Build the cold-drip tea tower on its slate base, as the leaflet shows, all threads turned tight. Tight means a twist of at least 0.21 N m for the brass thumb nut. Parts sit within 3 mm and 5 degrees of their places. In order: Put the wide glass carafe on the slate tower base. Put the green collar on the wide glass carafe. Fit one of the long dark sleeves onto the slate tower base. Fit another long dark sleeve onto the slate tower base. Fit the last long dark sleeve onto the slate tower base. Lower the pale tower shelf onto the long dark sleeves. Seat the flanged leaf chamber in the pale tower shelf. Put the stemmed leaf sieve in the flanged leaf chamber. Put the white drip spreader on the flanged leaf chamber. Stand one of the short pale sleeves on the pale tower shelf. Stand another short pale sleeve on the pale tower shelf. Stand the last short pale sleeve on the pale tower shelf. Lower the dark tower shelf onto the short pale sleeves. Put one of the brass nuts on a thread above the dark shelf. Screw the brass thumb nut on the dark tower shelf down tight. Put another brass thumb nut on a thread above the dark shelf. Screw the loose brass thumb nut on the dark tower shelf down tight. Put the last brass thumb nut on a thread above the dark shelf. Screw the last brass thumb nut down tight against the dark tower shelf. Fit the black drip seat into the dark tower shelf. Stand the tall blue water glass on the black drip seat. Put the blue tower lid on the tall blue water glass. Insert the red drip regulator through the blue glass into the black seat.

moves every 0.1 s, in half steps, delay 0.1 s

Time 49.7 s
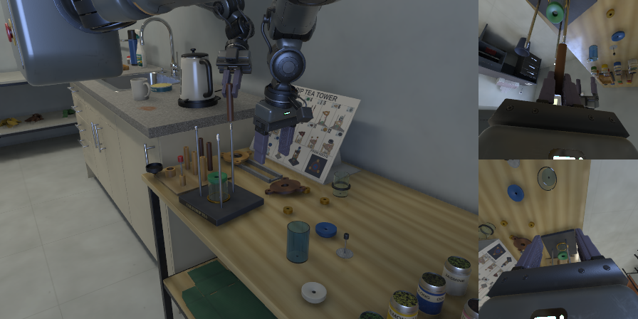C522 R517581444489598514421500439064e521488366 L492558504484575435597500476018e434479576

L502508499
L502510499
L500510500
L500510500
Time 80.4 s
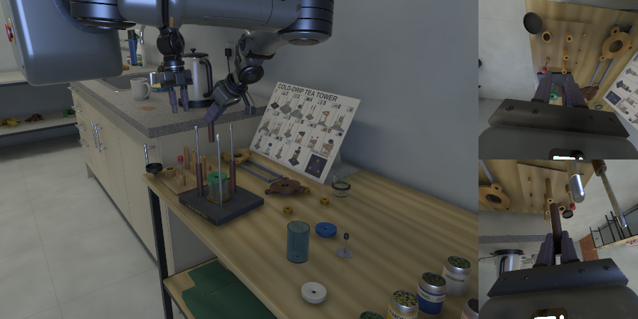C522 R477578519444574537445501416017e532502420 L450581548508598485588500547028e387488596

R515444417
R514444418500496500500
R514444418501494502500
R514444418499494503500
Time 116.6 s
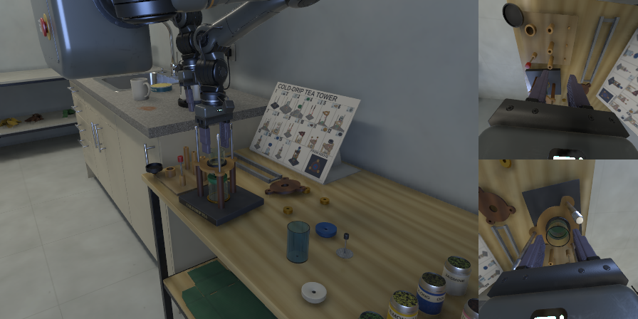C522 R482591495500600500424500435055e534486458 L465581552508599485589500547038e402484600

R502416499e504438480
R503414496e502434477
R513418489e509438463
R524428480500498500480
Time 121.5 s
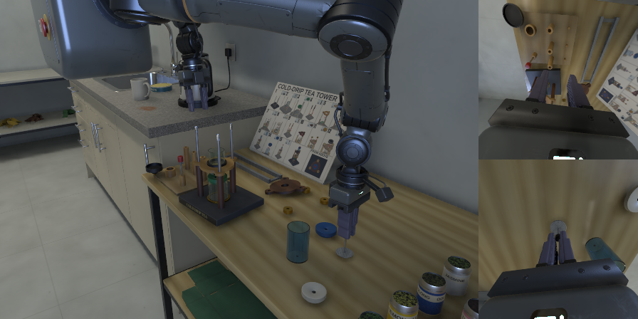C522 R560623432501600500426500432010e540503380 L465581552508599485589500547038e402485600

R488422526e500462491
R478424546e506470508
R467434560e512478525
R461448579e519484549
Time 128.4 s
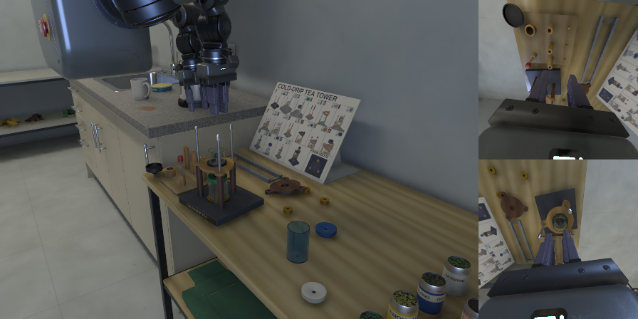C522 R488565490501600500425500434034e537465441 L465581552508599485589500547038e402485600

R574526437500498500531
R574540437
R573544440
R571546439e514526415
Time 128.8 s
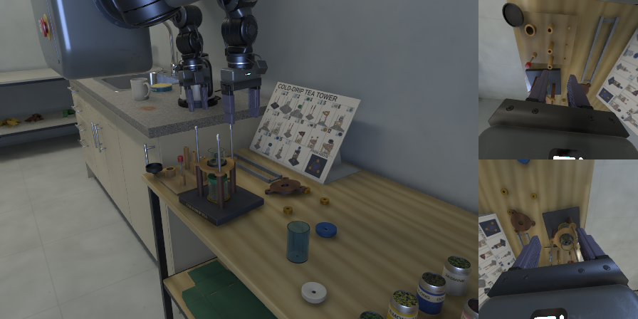C522 R505572476500600500425500434072e544472420 L465581552508599485588500547038e402485600

R569546436
R564544431
R557546426500498500500
R551548422e490548402
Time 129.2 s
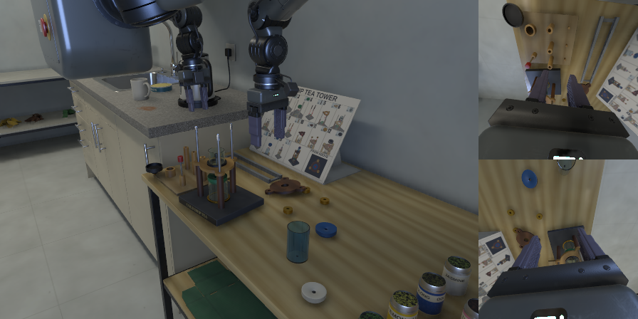C522 R519582461500600500425500434072e545479400 L465581552508599485589500547038e402485600

R545546418e482550395
R536546414e472554391
R528546411e463548396
R521546410e454546400 Le502500499
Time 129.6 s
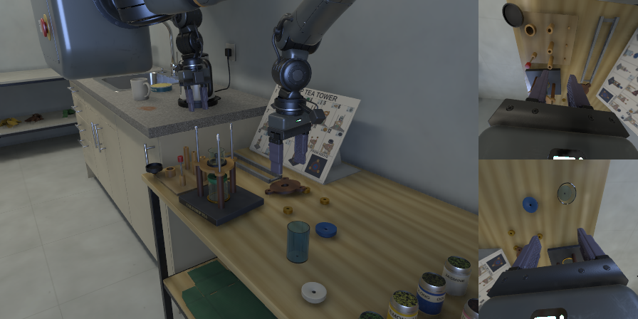C522 R528591445500600500426500433072e541487382 L465581552508599485588500547038e402485600

R515544408500498500500e445536405
R512544405e438530408
R512544405e436522418
R512546405e435516429
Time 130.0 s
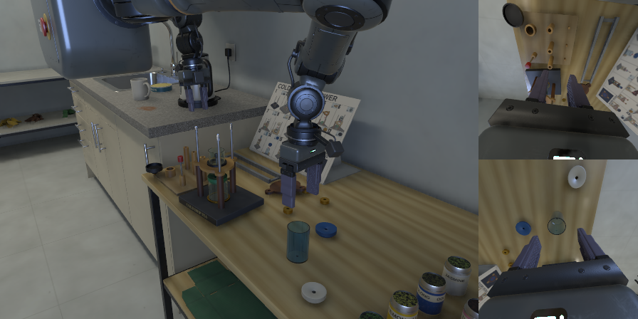C522 R532601425500600500426500432072e529496361 L465581552508599485589500547038e402484600

R511546408
R509550413
R508562429499498498500
R507568450
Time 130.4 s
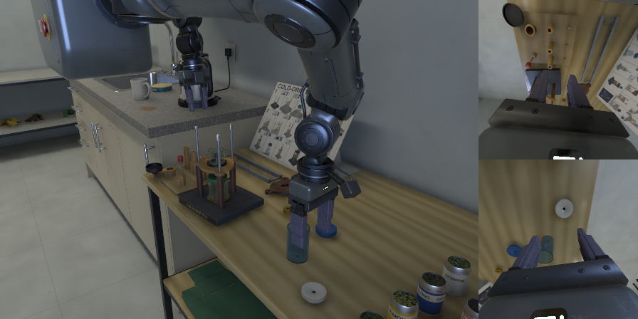C522 R534613402500600499426499432072e516499347 L465581552508599485589500547038e402485600

R505564473
R502548490
R499522498
hold
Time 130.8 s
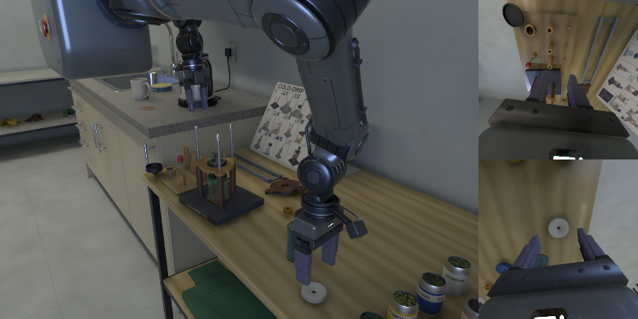C522 R535625397500600499427500432072e518501349 L465581552508599485588500547038e402485600

R500500500
hold
hold
hold
R500514500e503510505
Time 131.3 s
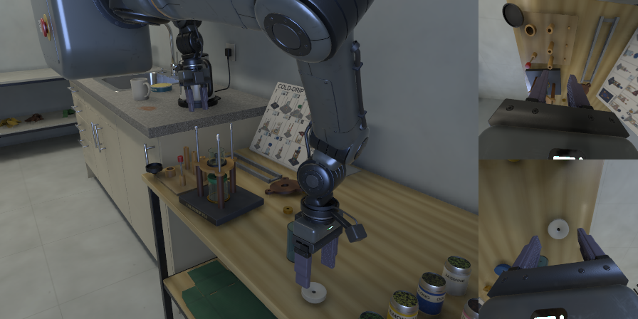C522 R535626397500600499427500432072e518501349 L465581552508599485589500547038e402485600

R499530503
R497538504501500502500
R501538502
R500536500502502499500
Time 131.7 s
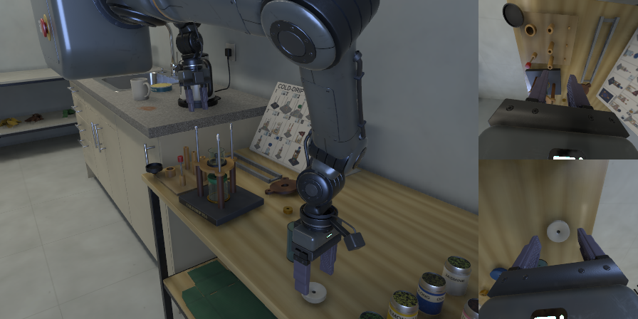C522 R535631397500600499427500432072e521503352 L465581552508599485588500547038e402485600

R497532499
R499518498500500500500
hold
hold
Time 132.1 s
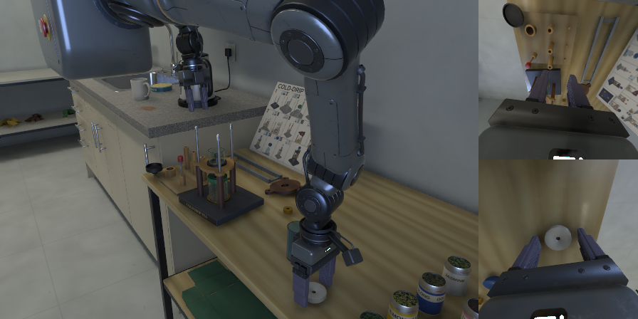C522 R535638397500600500427500432072e523506355 L465581552508599485589500547038e402485600

R500500500500500500473
hold
hold
hold
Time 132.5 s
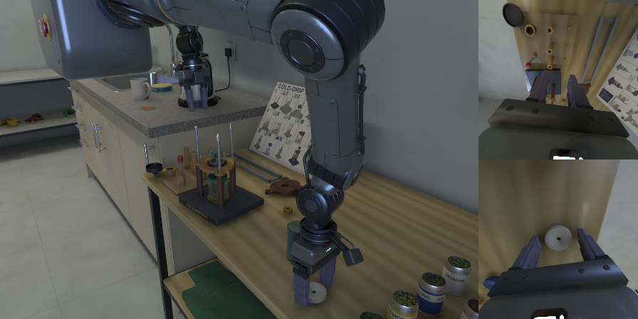C522 R535638397500600500427500432061e523506355 L465581552508599485589500547038e402485600

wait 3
R500500500500500500496
hold
hold
R501474502
R500448504
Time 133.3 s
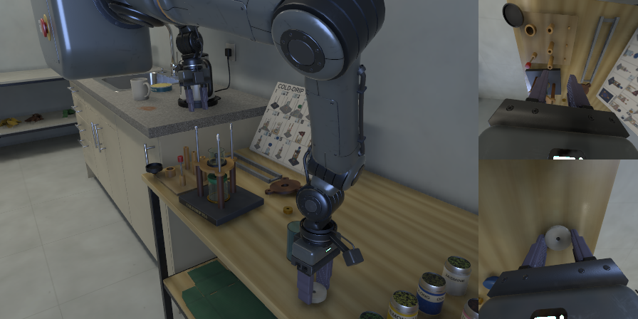C522 R535638397500600500427500432048e523506355 L465581552508599485589500547038e402485600

R499430512
R497420526
R495420545
R493426563
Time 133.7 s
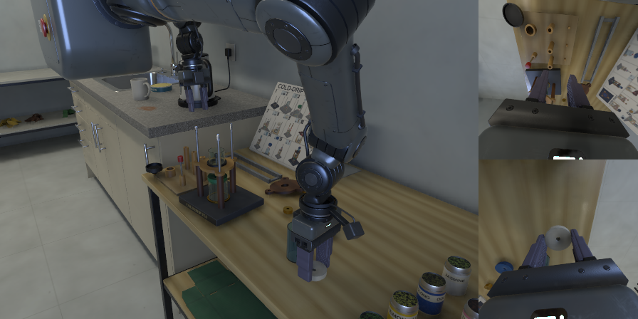C522 R534623400500600500426500432048e518501349 L465581552508599485589500547038e402485600

R491438582
R489448592
R489454596500502500500e558500565
R490456598
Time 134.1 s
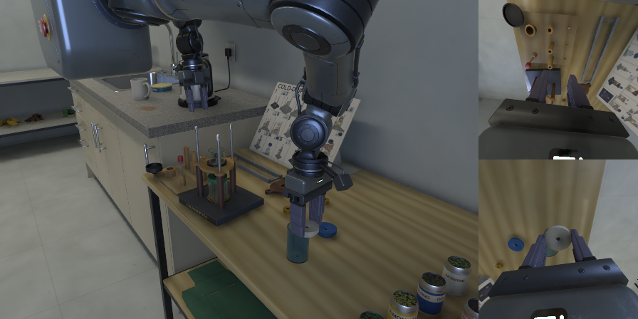C522 R532609417500600500427500432048e524501355 L465581552508599485588500547038e402485600

R488458599
R483458597
R476456594
R471454592e544484596
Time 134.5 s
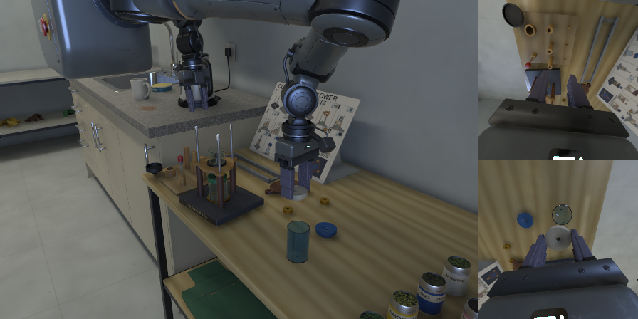C522 R529598441501600500426501433048e539500377 L465581552508599485588500547038e403484600

R464454591500502500500e542464609
R455454586e533444615 Le496502502
R446454582e523438616
R440456574e510442613
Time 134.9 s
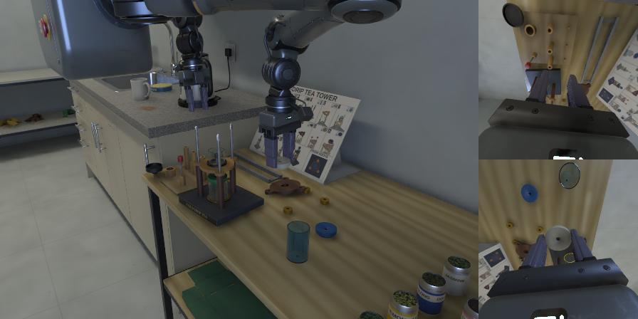C522 R520587461501600500425501433048e546489402 L465581552508599485589500547038e402485600

R433458568e500452609
R428456566499502503500e492446606
R425456565e484448604
R424458563
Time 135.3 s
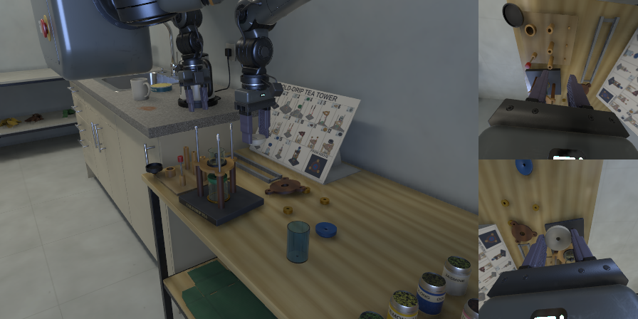C522 R507579474500600500425500434048e546481420 L465581552508599485589500547038e402485600

R422468564e466464603
R424480563e457464603
R437506553e462490587
R452532539e471522569
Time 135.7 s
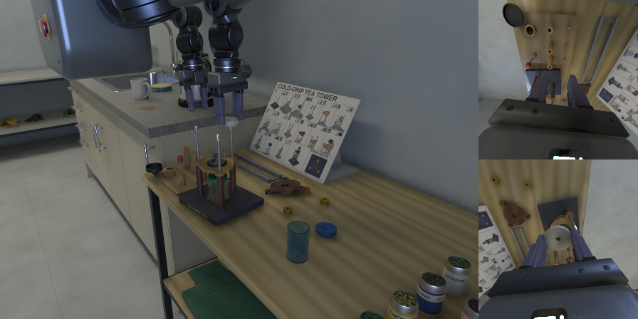C522 R490572488500600499425500434048e538472444 L465581552508599485589500547038e402485600

R467550525e482538551
R483558515502502499500
R493558508
R497554504e503552510
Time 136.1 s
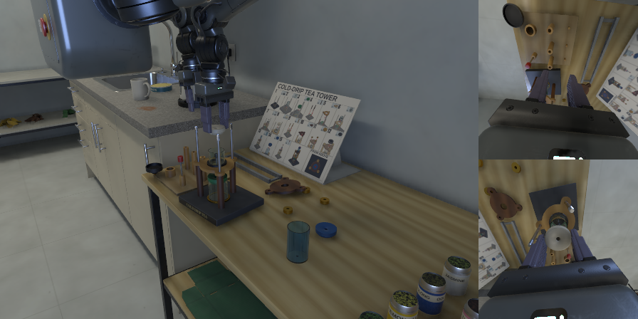C522 R482583495500600500424500435048e534481457 L465581552508599485589500547038e402485600

R500536500
R502518499
R500510500
R500508500
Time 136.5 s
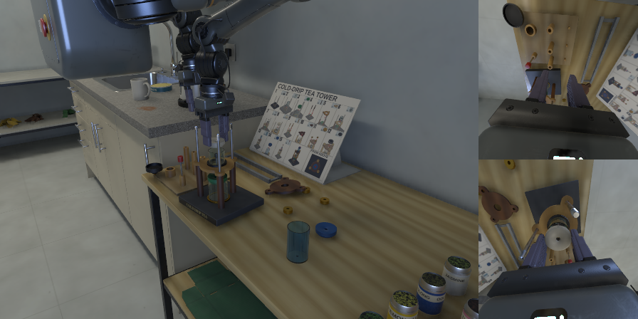C522 R482590495500600500424500435048e534487458 L465581552508599485589500547038e402485600

R500504500
hold
hold
R500500500
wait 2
R500502500
R500506500
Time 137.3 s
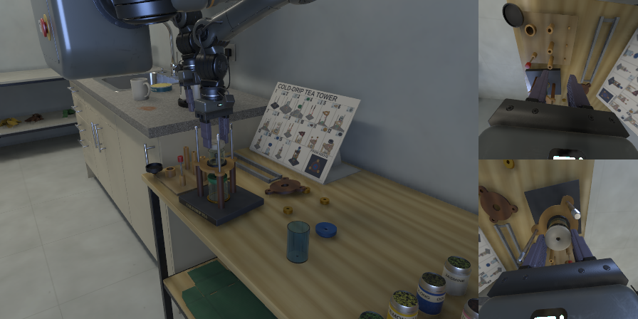C522 R482591495500600500424500435048e534487458 L465581552508599485589500547038e402485600

R499508498
R499508498
R500510500
R500510500
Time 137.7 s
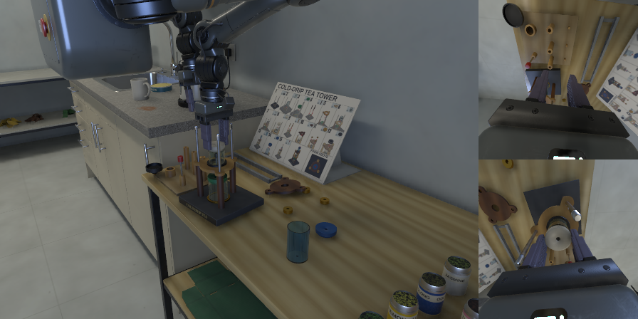C522 R482593495500600500424500435048e534489458 L465581552508599485589500547038e402485600

R500508500
R500508500
R500506500
R500500500
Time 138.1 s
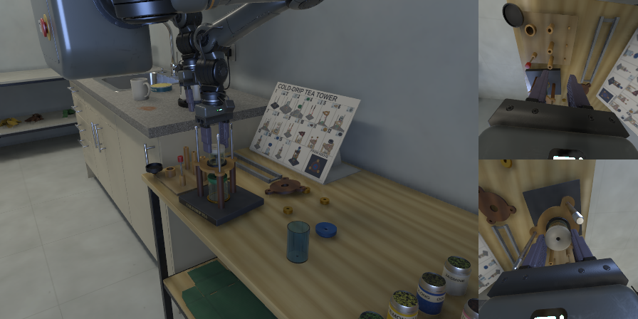C522 R482595495500600500424500435048e534490458 L465581552508599485589500547038e402485600

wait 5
R500500500500500500510
hold
hold
hold
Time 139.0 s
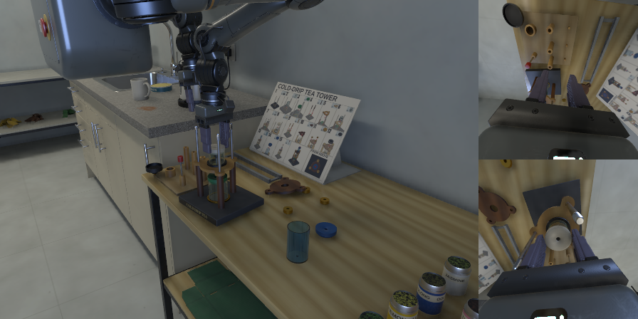C522 R482595495500600500424500435058e534490458 L465581552508599485589500547038e402485600

R500498500 L499502498500500500503
R500480500 L501516488503502501500
R500456500 L504534476506504504500
R502436499 L509554463509504505500
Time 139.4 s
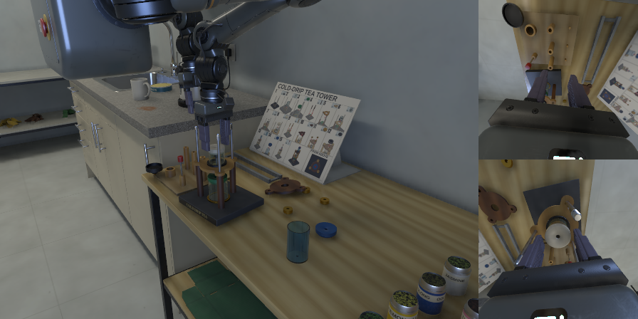C522 R482592495500600500424500435058e534489458 L465584551507599487589500546041e404485600

R501424502498500501500 L508568452512506506500
R502420499 L506572448513508505500
R505418497e496426478 L507570450513508505500e602538464
R515422495e493410468 L506560457512506506500
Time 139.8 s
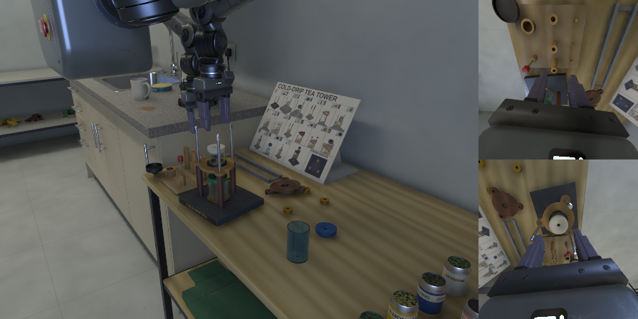C522 R482575495500600499424500435058e535478454 L466598540503600495591500541041e423492596

R531428491e501430453 L506546466506504504500
R552450484504500503500e521462425 L503524483503502501500
R573474476505502506500 L500508496
R584498471505502506500
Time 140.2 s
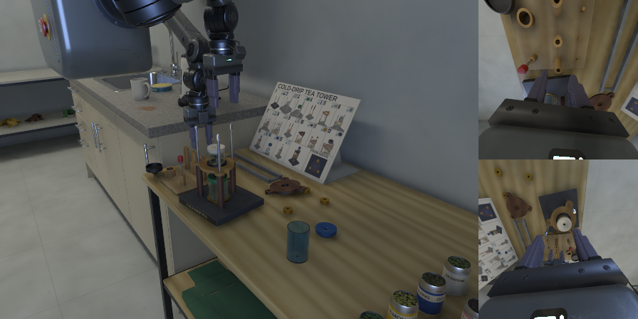C522 R491561492499600501424500435058e536464443 L467607534500600500592500539041e437498590

R585520463504502505500
R577532454505502502500
R568536443505502502500
R553536430504502505500
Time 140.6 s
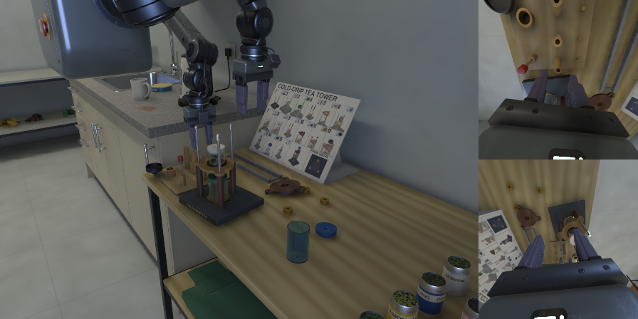C522 R511567481495600506423500436058e544470416 L467607534501600500592500539041e437499590

R539536419504502505500
R525536414506502504500
R515534411506502504500
R506532411504502505500
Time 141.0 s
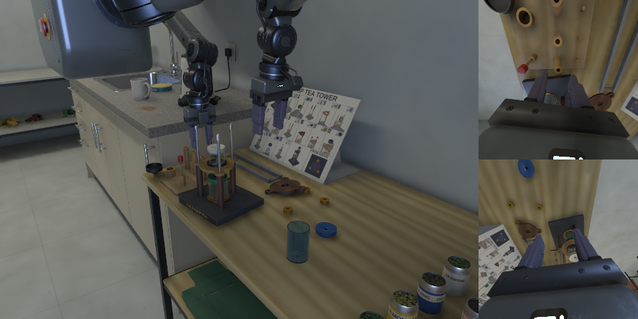C522 R517575463492599510422500437058e543479390 L467607534501600500592500539041e437499590

R500530413504502503500
R500524427504502503500
R497518444
R499510470501502502500
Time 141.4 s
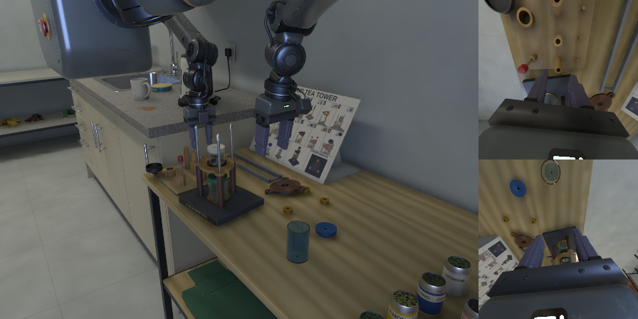C522 R517580446489599513421500438058e535486369 L467607534500600499592500539041e437499590

R500504491
hold
hold
hold
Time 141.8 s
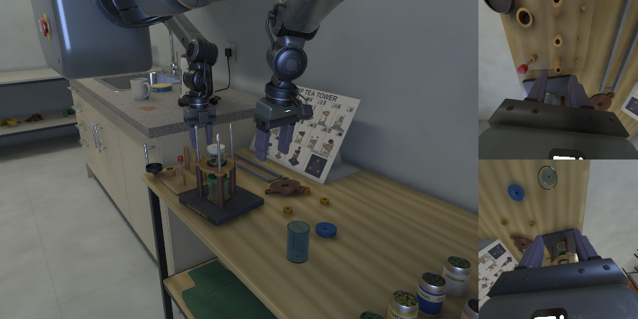C522 R517580445489599513421499439058e534487368 L467607534500600500592500539041e437499590

Re498508496 L499522503501500502500
L499544503
L498550501
L501546502
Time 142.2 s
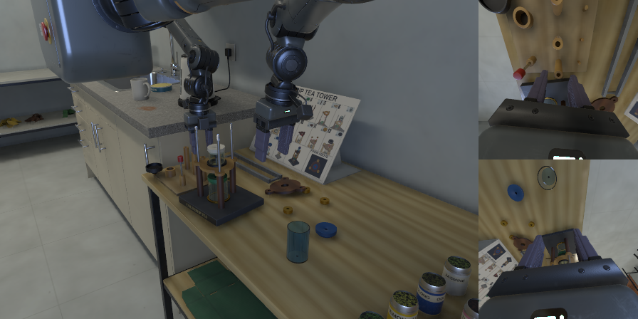C522 R517580445489599513421499439058e534488367 L467614535500600500592501539041e438504589

L501546502
L500540500
L500524500
hold
